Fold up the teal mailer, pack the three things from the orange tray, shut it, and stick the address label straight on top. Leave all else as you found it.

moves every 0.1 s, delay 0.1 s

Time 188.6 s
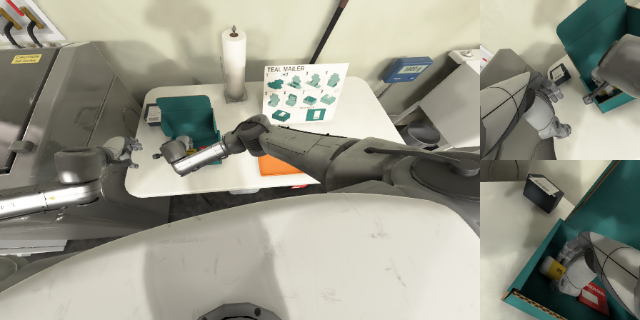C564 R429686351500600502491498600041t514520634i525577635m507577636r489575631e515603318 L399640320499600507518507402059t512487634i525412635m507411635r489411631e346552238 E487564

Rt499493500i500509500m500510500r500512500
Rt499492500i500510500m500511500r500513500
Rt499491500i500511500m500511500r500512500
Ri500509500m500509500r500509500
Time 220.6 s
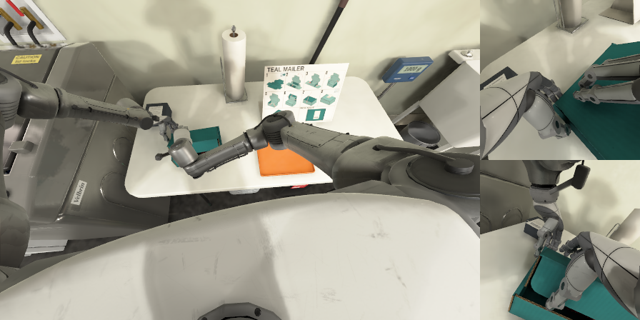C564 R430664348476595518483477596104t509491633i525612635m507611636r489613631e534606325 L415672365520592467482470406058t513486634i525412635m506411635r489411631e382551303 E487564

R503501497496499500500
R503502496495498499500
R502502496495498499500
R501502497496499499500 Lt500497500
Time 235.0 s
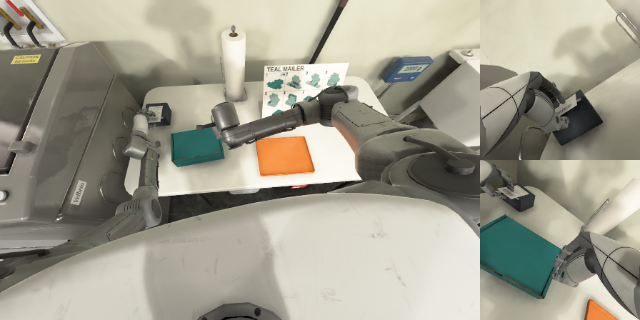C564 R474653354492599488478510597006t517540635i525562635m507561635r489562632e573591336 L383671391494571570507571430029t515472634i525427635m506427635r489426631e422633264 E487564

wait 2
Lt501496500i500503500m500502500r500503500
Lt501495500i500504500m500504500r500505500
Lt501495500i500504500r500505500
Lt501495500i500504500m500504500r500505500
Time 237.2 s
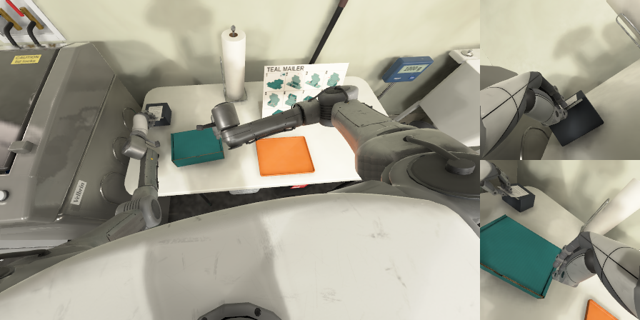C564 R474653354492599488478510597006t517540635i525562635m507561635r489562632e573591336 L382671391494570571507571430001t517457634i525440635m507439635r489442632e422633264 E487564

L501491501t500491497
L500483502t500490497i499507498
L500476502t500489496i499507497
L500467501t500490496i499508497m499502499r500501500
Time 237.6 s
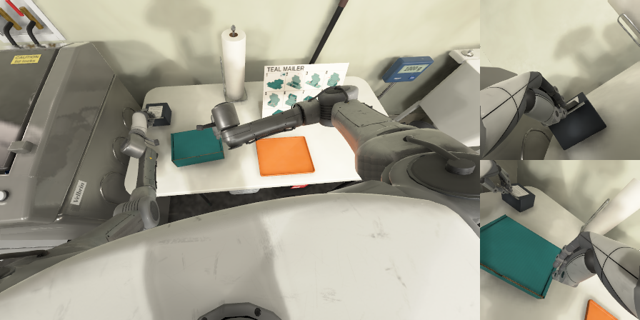C564 R474653354492599488478510597006t517540635i525562635m507561635r489562632e574591336 L382666392494571570507571430000t518454633i525442635m507441634r489446630e418633261 E487564

L500459500t500489496i498509497m499503499
L503455497t499489496i498508497m500504498
L509455494t499489496
L521464487501500500500t499489496m500504498e439474480
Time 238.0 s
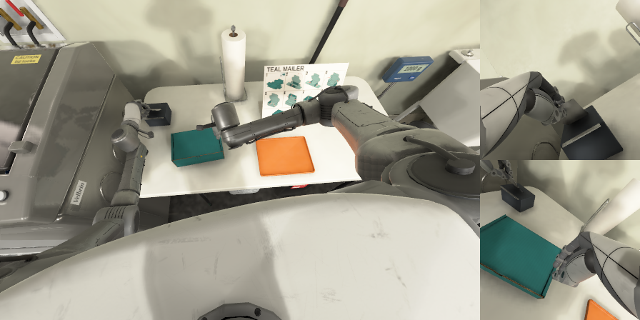C564 R474653354492599488478510597006t517540635i525562635m507561635r489562632e573591336 L383650392493571570507570429000t518454633i524443635m506441634r489446630e397628253 E487564

L535478479502499500500t499489496e459480480
L546490473502498500500t499489496e483494480
L551495471501497500500t499489496e501506482
L552498470501497500500t499489496e512513483
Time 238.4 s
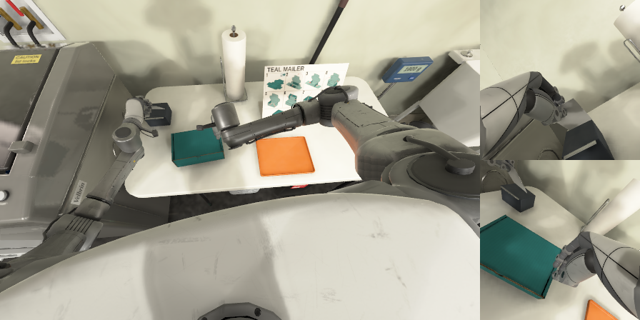C564 R475653354492599488478510597006t517540635i525562635m507561635r489562632e574591336 L398642383491570571509572431000t518454633i524442635m506441634r489446630e386624244 E487564

L551499471501497501500t499489496
L551499471501497501500t498489496
L551499471501497500500t498489496
L551499471502497500500t498489496e529519487
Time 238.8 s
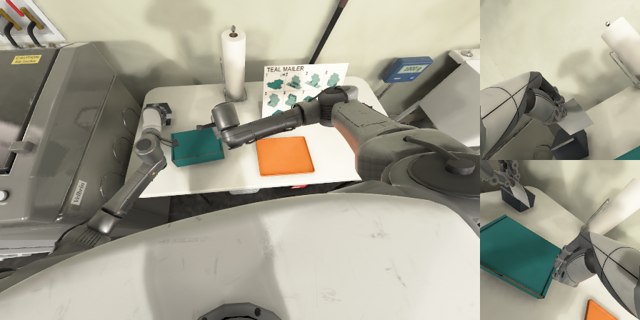C564 R475653354492599488478510597006t517540635i525562635m507561635r489562632e573591336 L418642371487569571512573432000t518454633i524442635m506441634r489446630e395631237 E487564

L551499471502497501500t498489496i499509497
L549500473501497501500t498489496
L545501475501498500500t498489496
L536508479501498500500t498489495m500505498
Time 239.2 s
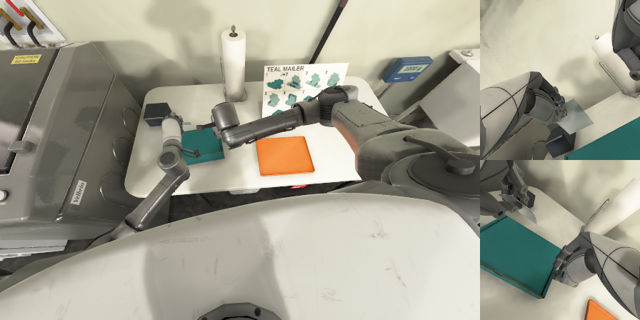C564 R474653354492599488478510597006t517540635i525562635m507561635r489562632e573591336 L438642359484567572515574434000t518454633i525443635m506441634r489446630e408638230 E487564

L521518485t498488495e515505492
L510524488t498488495e504502493
L504526486501500500500t498488496
R500499499 L503526483502500501500t498488496
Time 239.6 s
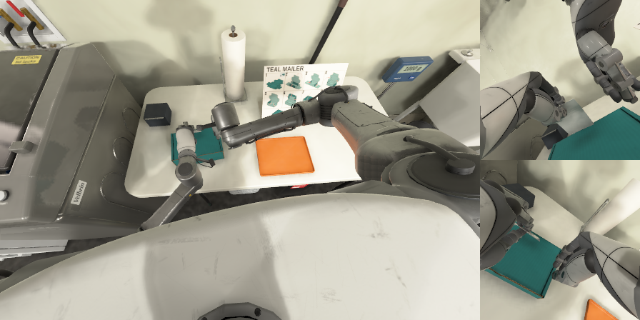C564 R474653354492599488478510597006t517540635i525562635m507561635r489562632e573591336 L446650353482567573516575435000t518454633i525443635m507441634r489446630e411640226 E487564

L504524482503500501500t497488496
L504524484503501501500t497488495
L503523488503501500500t497488495
L501521492502500500500t497488495
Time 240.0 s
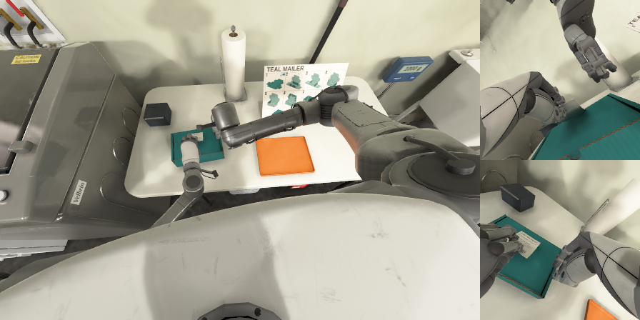C564 R474653354492599488478510597006t517540635i525562635m507561635r489562632e573591337 L447659347482563575515577438000t518454633i525443635m507441634r489446630e411639222 E487564

L501517494502500500500t497488496
L501511495t497489496
Lt497488496
Lt497488495r500501500
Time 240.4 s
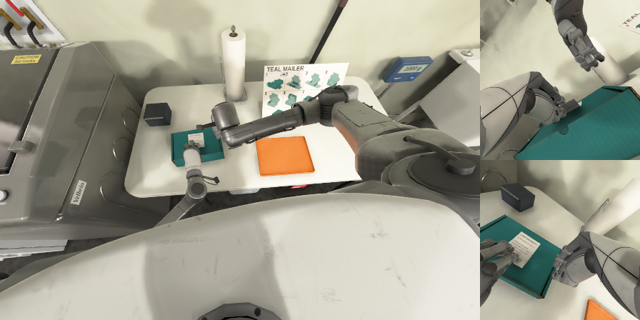C564 R474653354492599488478510597006t517540635i525562635m507561635r489562632e573591336 L448666345482561577514579441000t518454633i525443635m507441634r489446631e410639221 E487564

Lt497488495
Lt497488495r500502499
Lt497488496
Lt497488496
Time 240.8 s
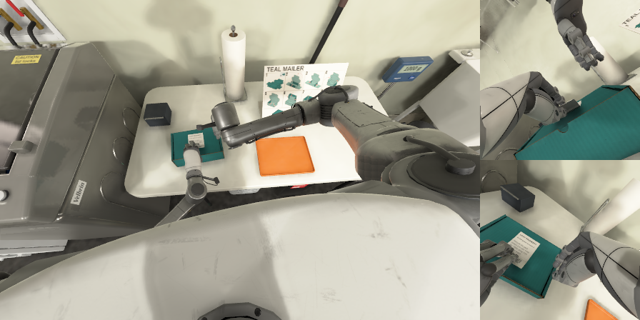C564 R474653354492599488478510597006t517540635i525562635m507561635r489562632e573591336 L448666345482561577514579440000t518454633i525443635m507441634r489446631e410639221 E487564

L500500500t496488496
Lt496488495i498509496
L500500500t496488495
Lt496488495
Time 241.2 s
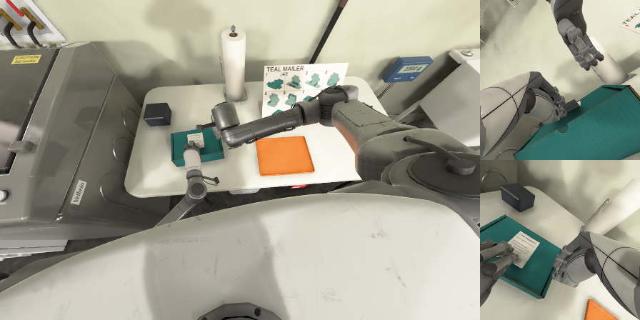C564 R474653354492599488478510597006t517540635i525562635m507561635r489562632e573591336 L448666345482561577514579440000t518454634i525443635m507441634r489446630e410639222 E487564

Lt496488495
R499500500 Lt496489496
R492501501 Lt496489496
R482502504 Lt496489496
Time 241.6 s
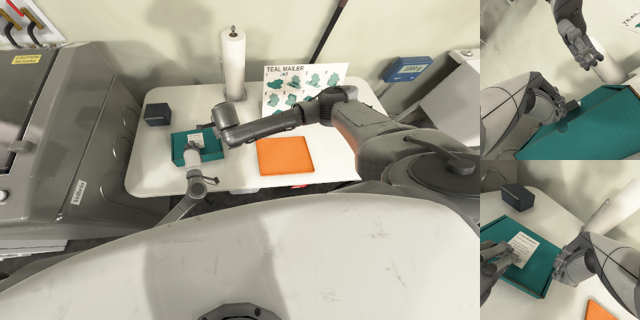C564 R473653355492599488478510597006t517540635i525562635m507561635r489562632e572591337 L448666345482561577514579440000t518454633i525443635m507441634r489446630e410639222 E487564

R468505508e467501504 Lt496488496
R458507511e456501504 Lt496488496
R452509512e451502501 Lt496488496
R452510512 Lt495488496
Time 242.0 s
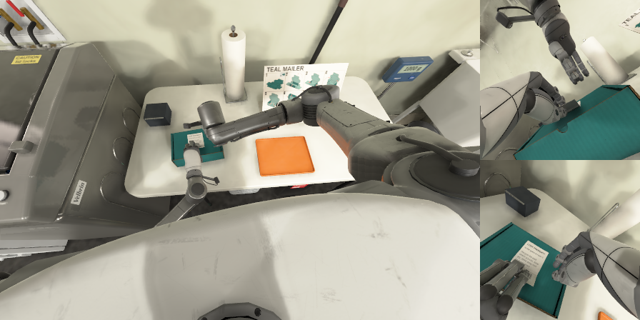C564 R457657359492599487478511597006t517540635i525562635m507561635r489562632e556592338 L448667345482561577514579440000t518454634i525443635m507441634r489446630e410639222 E487564

R461514510 Lt495488496
R472518507 Lt495488495
R486521504 Lt495488495
R496520501 Lt495488495r500502499
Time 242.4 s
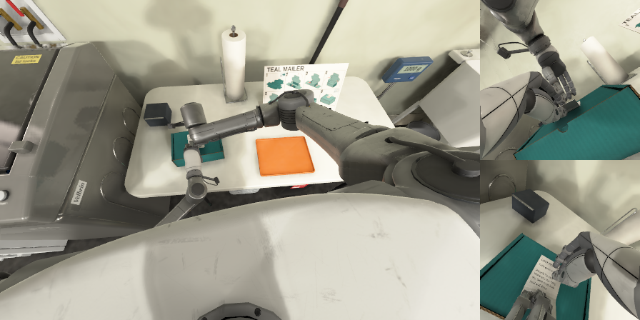C564 R445664362492599487478511597006t517540635i525562635m507561635r489562632e542595335 L448667345482561577515579440000t518454634i525443635m507441634r489446630e411639222 E487564

R501516499 Lt495488496
R502510499 Lt495488496
R502506499500500500500 Lt495488496
Rm500502501 Lt495488495m499504499
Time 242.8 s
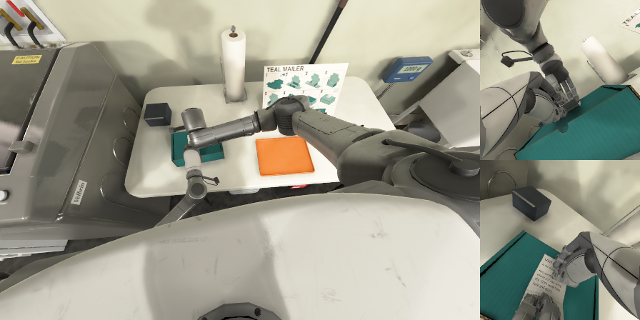C564 R444668363492599488478510597004t517540635i525560635m506560634r489562632e541598334 L448667345482561577515579441000t518454634i525443635m507442634r489446630e410639222 E487564

Lt495488495
Ri500502501m500503502 Lt495488495
Lt496491497i498507498m500503499r500501499
L500498501t499497499i499502499m500501499r500501500
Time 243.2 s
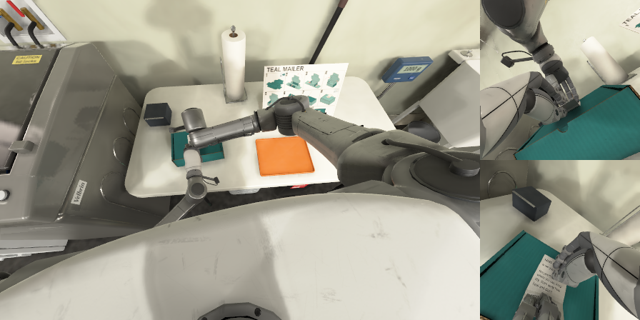C564 R444668363492599488478510597004t517540635i524560635m506559634r489562632e541598334 L448667345482561577515579441000t518455634i525443635m506442635r489446630e410639222 E487564

Ri501503502m500504503 L500496502t500501500i500499500m500499500r500499500
L500494503
Rm501505503 L500494503t500501500i500499500m500499500r500498500
Ri501504501 L499494503t500501500i500499500m500498500
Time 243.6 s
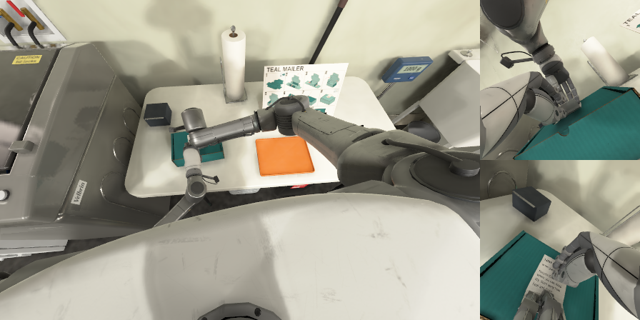C564 R444668363492599488478509597003t517540635i525559635m506559635r489562632e541598334 L447665346482561577515579440000t517456634i525442635m506441635r489445630e410639223 E487564

Ri501505501m501506503 L499494502t500503500i500497500m500497500r500497500
L499494502t499509500i500493500m500493500r500491500
Rm500507503 L499495502t498514500i500490500m500490501r500491500
Ri501505502 Lt497517500i500490500m500490501r500490501
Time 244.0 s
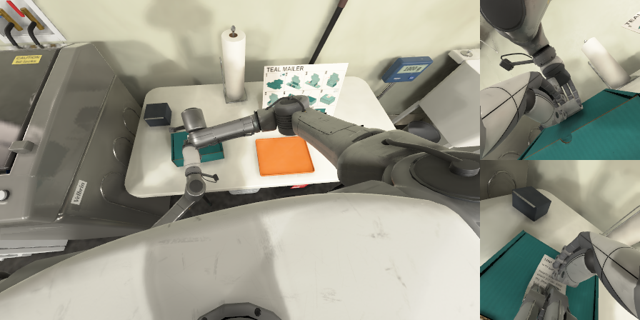C564 R444668363492599488478510597004t517540635i525560635m507560635r489562632e541598334 L447663347482561577515579440013t516463634i525435635m506433635r489437630e410639223 E487564

Ri500506502m500507503 Lt498515499r500490501
Rm500508503 L499499500t498511500m500498500
Ri500505501
Lt500502501
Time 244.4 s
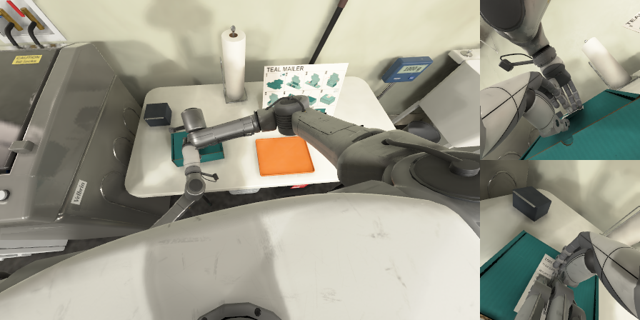C564 R444668363492599488478510597005t517540635i524561636m506560634r489562632e541598334 L447663348482561577515579440034t514478633i525428635m506428635r489427631e410639223 E487564

Ri501504501m501508504 Lt500499500
Ri501504501 Lt501496500
Lt501495500
Lt501495501
